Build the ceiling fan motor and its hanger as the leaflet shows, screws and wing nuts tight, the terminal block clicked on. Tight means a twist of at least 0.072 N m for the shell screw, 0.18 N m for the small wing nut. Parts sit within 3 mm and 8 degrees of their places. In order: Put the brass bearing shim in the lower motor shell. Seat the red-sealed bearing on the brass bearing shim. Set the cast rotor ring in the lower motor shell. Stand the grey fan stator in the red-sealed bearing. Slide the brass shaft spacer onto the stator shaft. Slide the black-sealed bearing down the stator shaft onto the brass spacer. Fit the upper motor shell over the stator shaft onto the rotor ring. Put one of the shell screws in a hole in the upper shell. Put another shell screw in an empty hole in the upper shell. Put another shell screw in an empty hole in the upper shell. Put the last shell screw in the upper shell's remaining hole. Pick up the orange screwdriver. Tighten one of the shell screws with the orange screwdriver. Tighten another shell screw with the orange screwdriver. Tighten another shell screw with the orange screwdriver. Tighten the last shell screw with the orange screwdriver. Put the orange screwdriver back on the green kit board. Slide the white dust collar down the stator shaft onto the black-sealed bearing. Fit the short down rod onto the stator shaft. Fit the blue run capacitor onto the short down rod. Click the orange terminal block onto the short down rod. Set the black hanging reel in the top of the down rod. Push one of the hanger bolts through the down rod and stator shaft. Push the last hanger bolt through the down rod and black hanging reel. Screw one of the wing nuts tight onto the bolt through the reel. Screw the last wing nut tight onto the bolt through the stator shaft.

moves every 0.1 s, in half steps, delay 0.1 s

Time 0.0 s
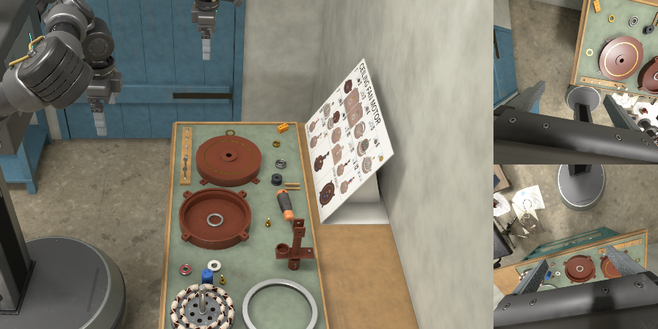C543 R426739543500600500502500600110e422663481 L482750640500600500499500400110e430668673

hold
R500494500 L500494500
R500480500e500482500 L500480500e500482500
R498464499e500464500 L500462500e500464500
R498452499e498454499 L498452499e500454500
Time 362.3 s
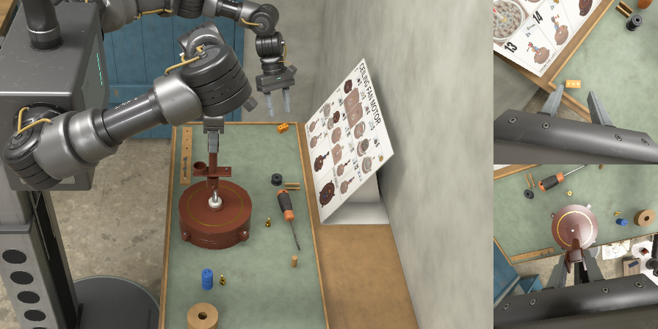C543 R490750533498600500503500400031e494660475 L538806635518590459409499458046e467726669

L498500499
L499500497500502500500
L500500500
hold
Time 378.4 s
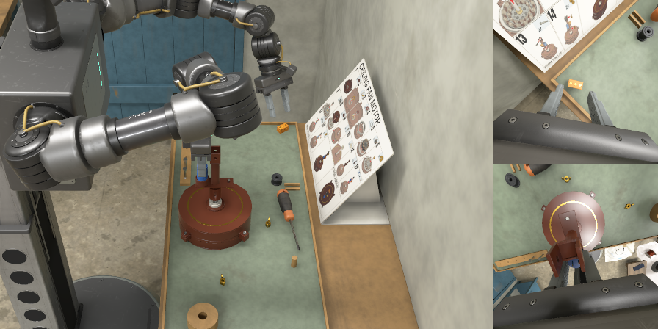C543 R483772533500600501502501400026e500678480 L538806636525590464419500442046e462728672

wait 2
R500500500
hold
R500500500498500499513
hold
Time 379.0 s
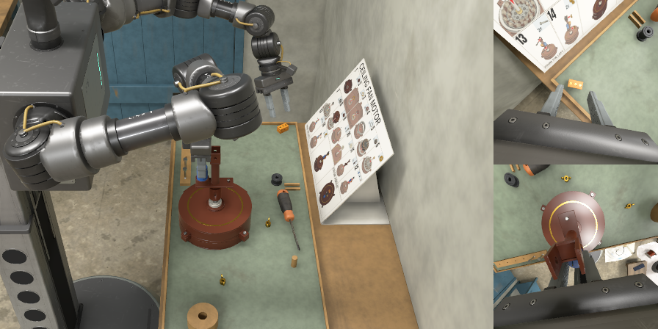C543 R483772533500600500502500400026e500678481 L538806636525590464419500442046e462728672

hold
hold
hold
hold
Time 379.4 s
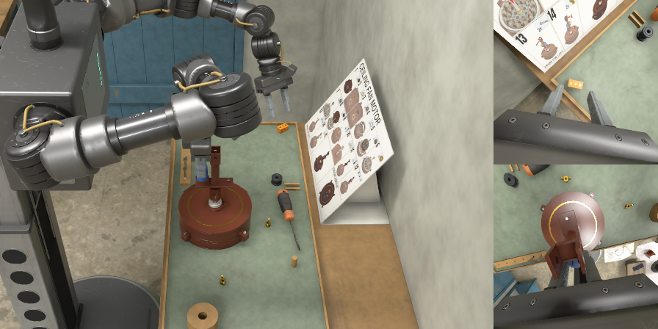C543 R483772533500600500502500400026e500678481 L538806636525590464419500442046e462728672

hold
hold
R500498500
R498492499 L501506496
R498482499e495480496 L504514493
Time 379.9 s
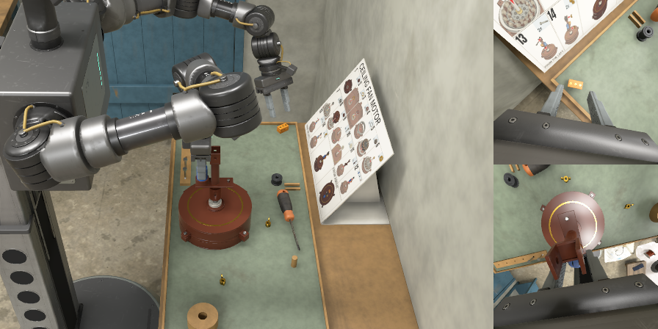C543 R483772533500600500502500400039e500677481 L538806636525590464419500442046e463728671

R496466499e492468493 L508526488
R495454496502496501500e487460487 L511534485
R497446489502486501500 L511538485
R501446477500474500500 L508534488
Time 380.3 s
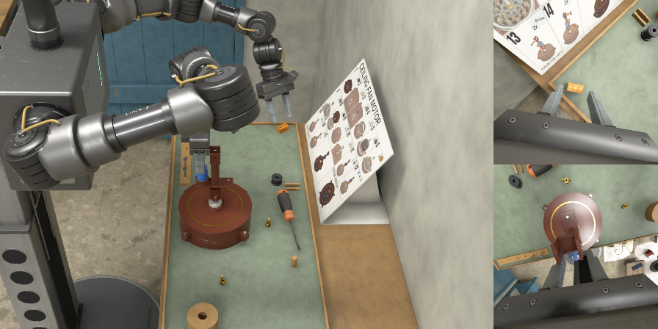C543 R482764533500600501505501400039e498669478 L540812633525590464419499442046e465732668

R508462454500456500500 L505520491
R517484434500440500500 L504508495
R524510419500432500500
R528530412500428500500
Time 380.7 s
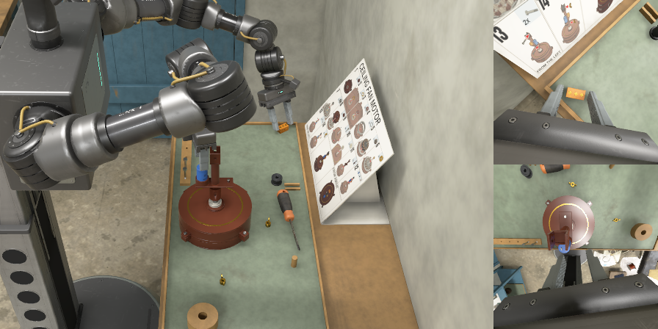C543 R484758522501600501539500408039e497666464 L541816632525590464419500442046e466733666

R531542411500428500500
R530546413500428500500 L500500500
R531550416498426499500e495534418
R529550417498426499500
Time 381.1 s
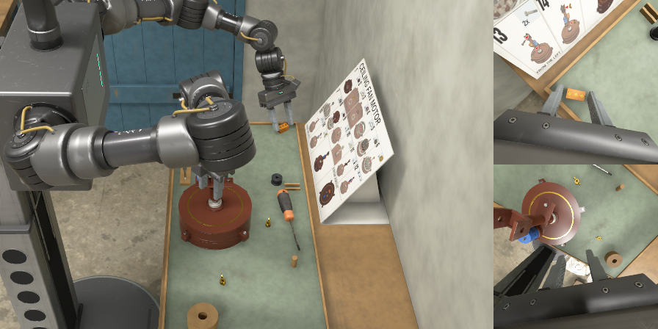C543 R491767504500600501581501441039e496674445 L542816632525590464419500442046e466733666

R528550419498428499500
R530550419500428500500
R530548419500430500500
R526542424501436498500
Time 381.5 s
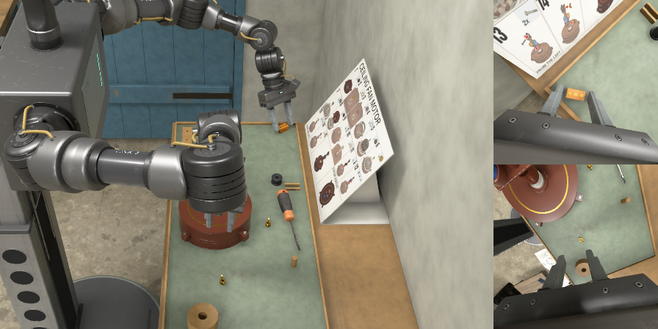C543 R497778486499600500600501490039e493683429 L541816632525590464419500442046e466733666

R518530443501452498500
R512516464500468500500
R506506483498484499500
hold
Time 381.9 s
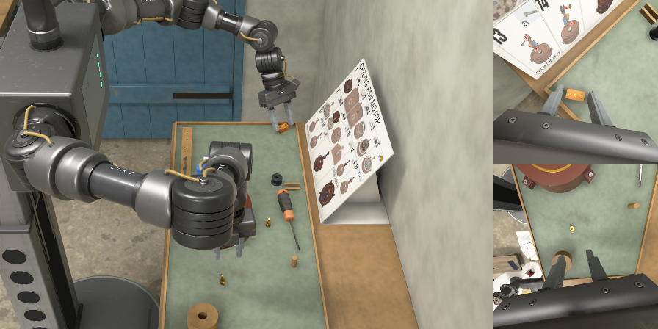C543 R501783475499600501598500522039e489687422 L541816631525590464419500442046e466733666

R500500500
R500500500500500500500
hold
hold
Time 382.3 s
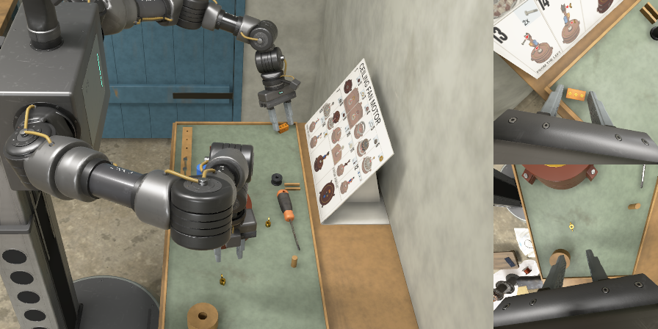C543 R501783475500600500597500522039e490687422 L541816632525590464419500442046e466733666

hold
L500500500500498500495
hold
hold
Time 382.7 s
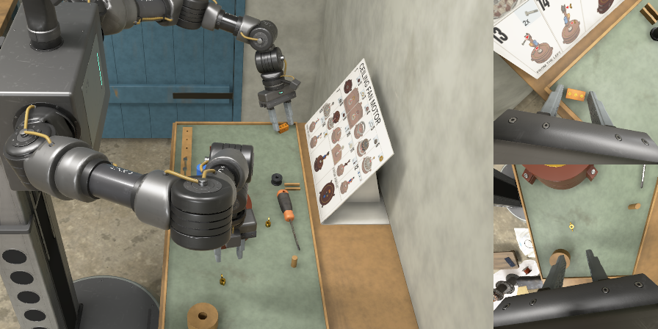C543 R501783475500600500598500522039e490687422 L542816632526590464419500441041e466733666

L498500499500500500495
hold
L500500500500500500495
hold
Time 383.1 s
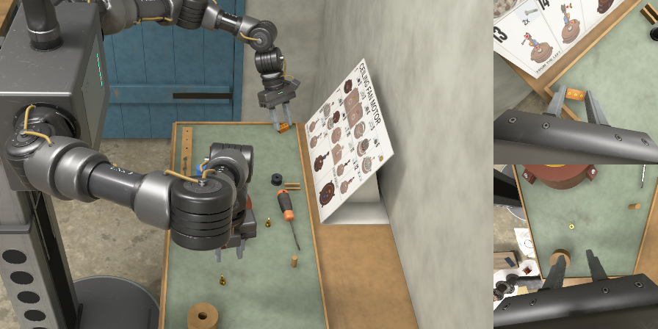C543 R501783475500600500598500522039e490687422 L541816632526590464419500441033e466733666

L500500500500502500495
hold
hold
L500496500
L500490500
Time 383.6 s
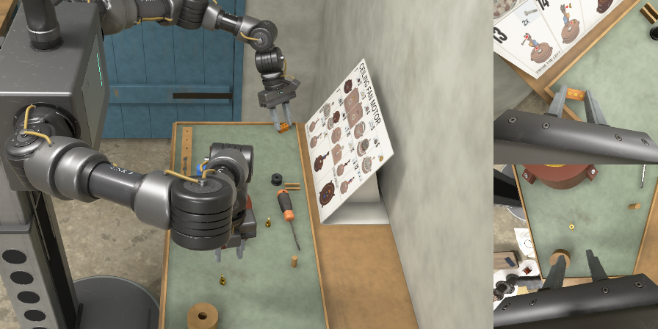C543 R501783475500600500598500522039e490687422 L541816632525590464419500442033e466733666

L499474497503504499500
L497454491504510499500
L492432472510526501500
L483416448516544501500
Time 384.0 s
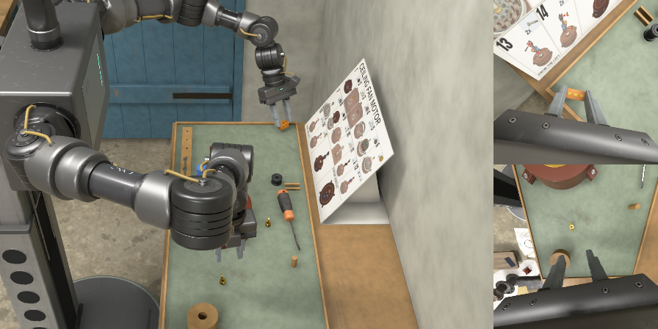C543 R501783475500600500598500522039e490687422 L541809630524591465416501446033e467728667

L476412425519558500500
L471418409518562502500e548426467
L467426399518566504500e562406451
L465432394515566505500e560396437
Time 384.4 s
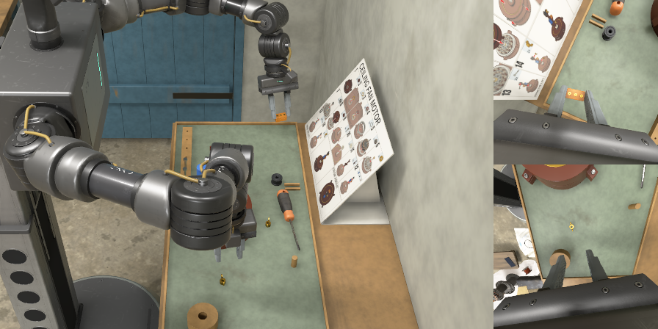C543 R501783475500600500598500522039e490687422 L536791614511595470401506485033e477713661

L460438388513568506500e561402423
L460442388510568507500e557412415
L459446386506568508500e550422403
L460450384504568508500e546426391
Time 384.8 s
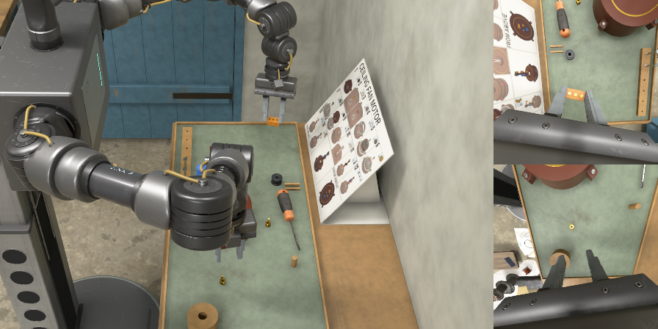C543 R501783475500600500598500522039e490687422 L528778591494597477406502534033e489694643

L457458385503566509500e539442386
L456458381499566510500e531444378
L454464382496566511500e522450373
L453468384494566513500e515460370
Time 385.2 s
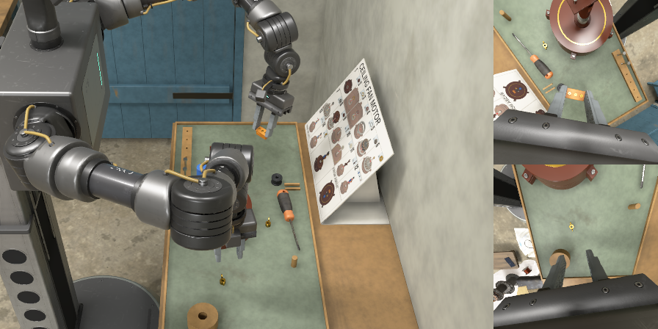C543 R501783475500600500598500522039e490687422 L518769566478596486434496575033e495682618

L447480384493564515500
L443494385491564516500
L443514402489558515500
L447534428489548515500
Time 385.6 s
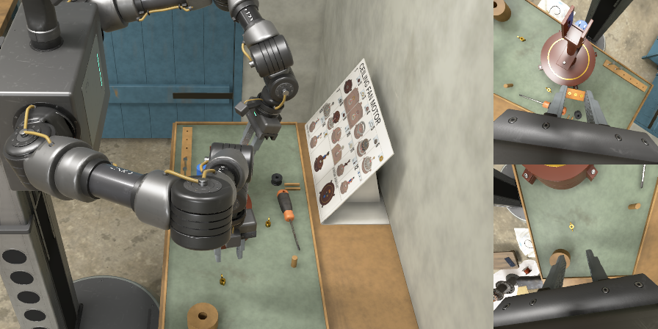C543 R501783475500600500598500522039e490687422 L507766541463593495477496597033e496680590

L458540459491532510500
L474530483494516504500
L489518496
L496508501
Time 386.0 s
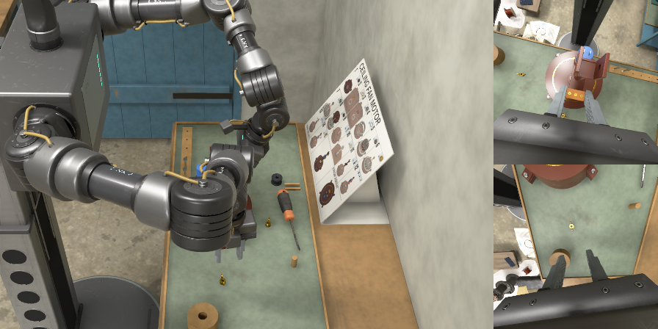C543 R501783475500600500598500522039e490687422 L499773533456590499497500600033e496685583

hold
L500498500
hold
hold
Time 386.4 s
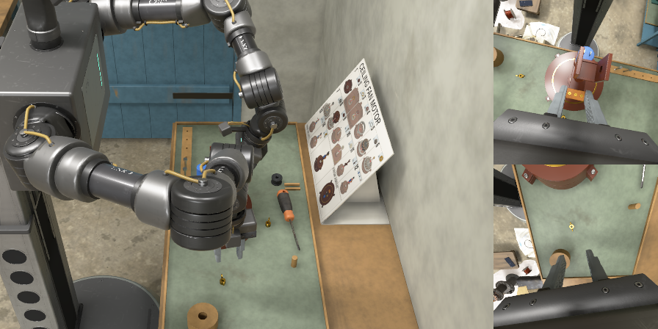C543 R501783475500600500598500522039e490687422 L499774533456590498497500600033e496685584

hold
hold
hold
hold
L499502502
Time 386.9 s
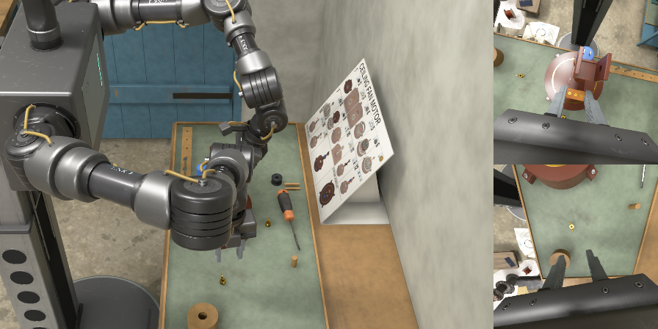C543 R501783475500600500598500522039e490687422 L499774534456590498497500600033e496685584

L497502503500498500500
L497504503500494500500
L497506503500494500500
L497508501
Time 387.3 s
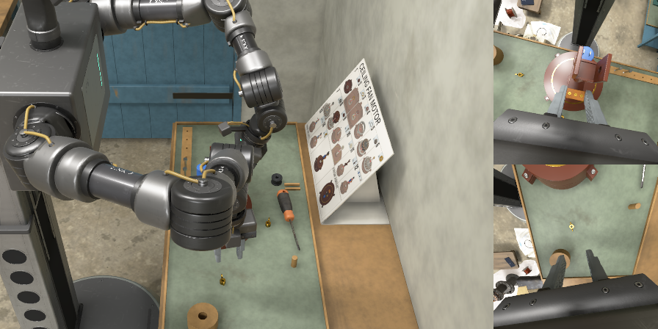C543 R501783475500600500598500522039e490687422 L499775534456590497494500600033e497686586

L497510501
L500510500
L500510500
L500510500
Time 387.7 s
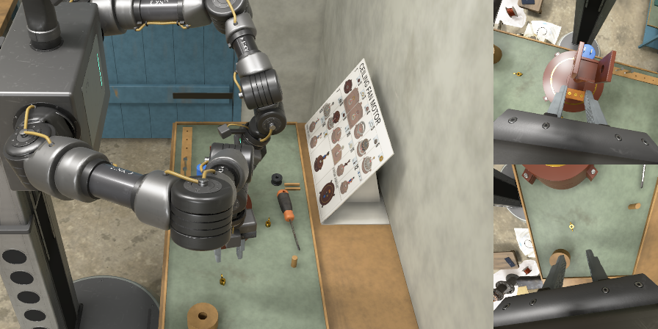C543 R501783475500600500598500522039e490687422 L499777534456590497494500600033e497687586

L500512500
L500512500
L497514501
L497518501
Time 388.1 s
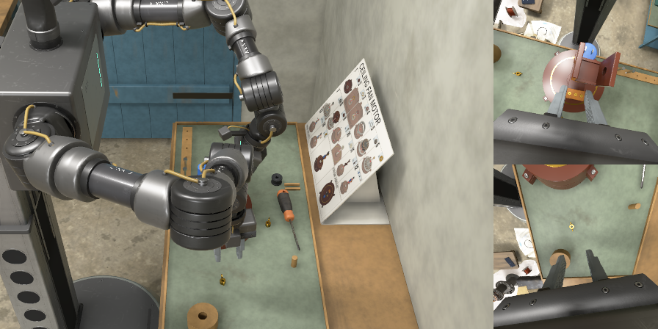C543 R501783475500600500598500522039e490687422 L499778534456590497494500600033e497688585

L497520501
hold
L496516501
L496512501500500500500
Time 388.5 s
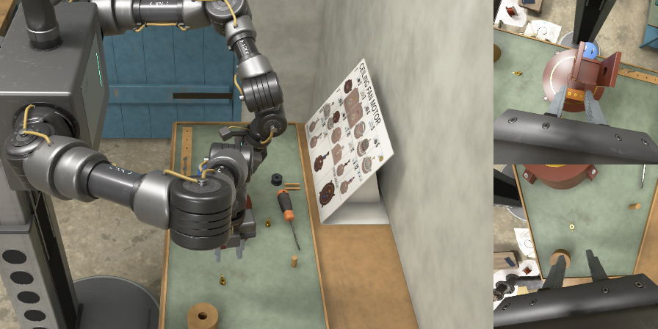C543 R501783475500600500598500522039e490687422 L499778534456590497494500600033e497688585

L496508501
L496504501
L496500501
L496496501
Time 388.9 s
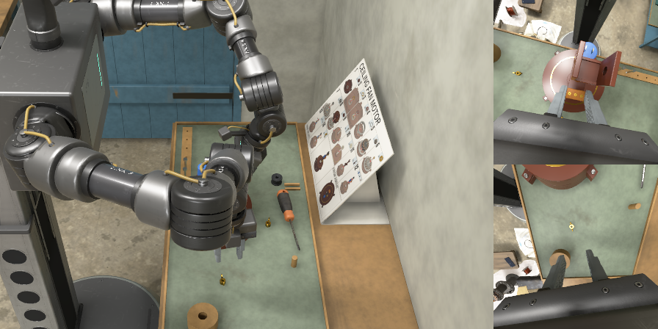C543 R501783475500600500598500522039e490687422 L499778534457590497494500600033e497688586

hold
L498496499
hold
hold
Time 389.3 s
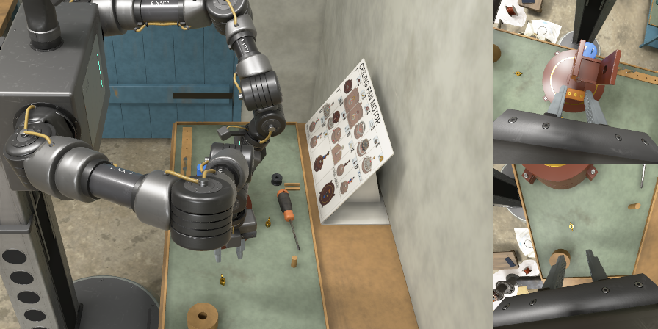C543 R501783475500600500598500522039e490687422 L499778534457590497494500600033e497688586

L500496500499500502511
hold
hold
hold
hold
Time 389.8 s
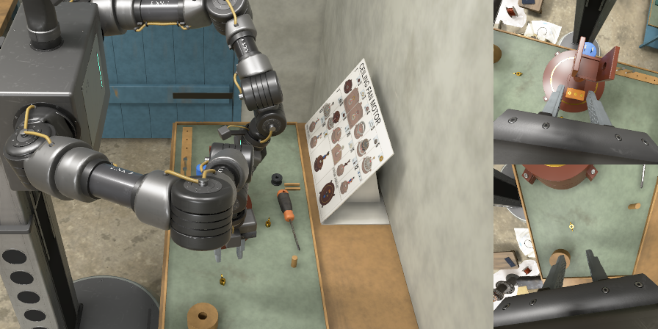C543 R501783475500600500598500522039e490687422 L499777534456590497494501600044e497688586

hold
L502498501
L504490501
L512476502501498498500
L522462505501492496500
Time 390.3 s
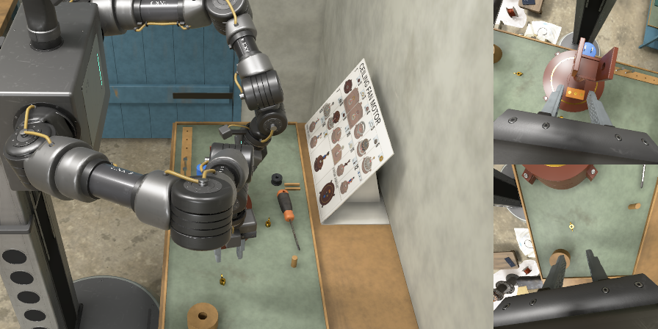C543 R501783475500600500598500522039e490687422 L499776534456590497493501600044e497686586

L529460516502480492500
L536466531504462489500
L540482551503444484500
L539502567501434484500e501510626
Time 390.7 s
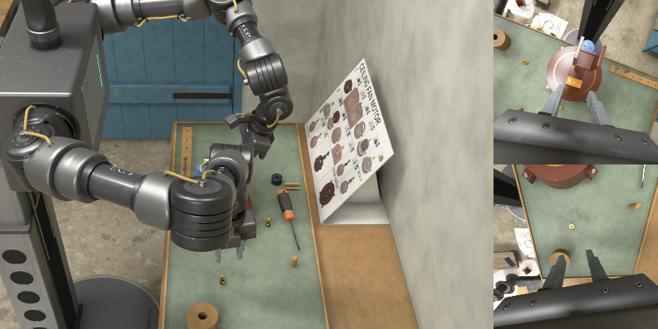C543 R501783475500600500598500522039e490687422 L506768538464593490473499596044e497683599

L535522574499428485500
L532534576497426489500
L529542572495426490500
L526546569490426493500
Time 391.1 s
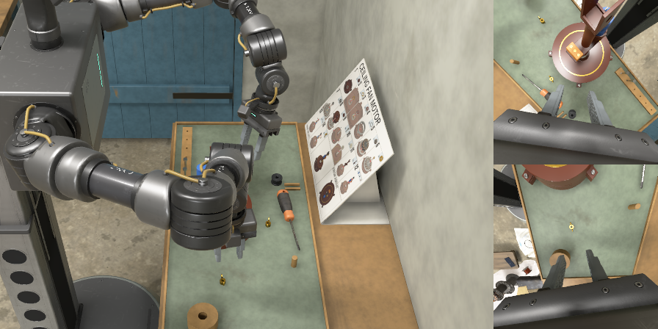C543 R501783475500600500598500522039e490687422 L514773554483595475428505569044e495691626

L526550569485426493500
L527554567482428496500e455560605
L525558565479428500500e453564594
L527560559477428501500
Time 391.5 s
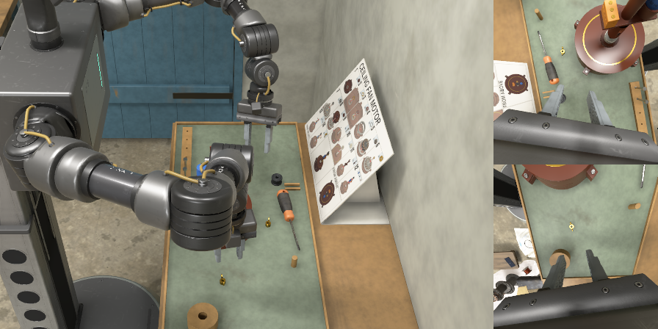C543 R501783475500600500598500522039e490687422 L520784569504592461403513521044e486704649

L528564551474430502500
L530568543469432505500
L531570529467438504500
L530568512469448505500
